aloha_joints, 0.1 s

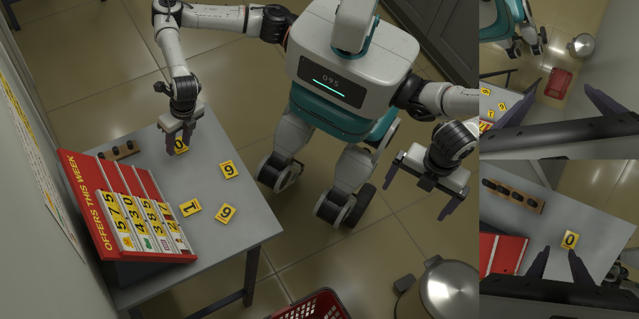R joints 101 59 -90 110 -90 95 153, 460 -300 59, 13 -7 -99, -96 23 -15, 48. L joints -12 136 38 87 -44 107 -155, 376 339 311, 0 0 -100, 0 100 0, 128. Torso joints 220. Camera 1073 293 1464, -42 -26 -87, -56 83 2
[-0.213, 2.377, 0.668, 1.514, -0.764, 1.868, -2.701, 1.00, 1.759, 1.038, -1.574, 1.914, -1.577, 1.661, 2.679, 0.37, 0.220]

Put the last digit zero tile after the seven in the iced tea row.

[-0.213, 2.380, 0.669, 1.508, -0.763, 1.871, -2.704, 1.00, 1.762, 1.095, -1.576, 1.877, -1.474, 1.689, 2.772, 0.37, 0.218]
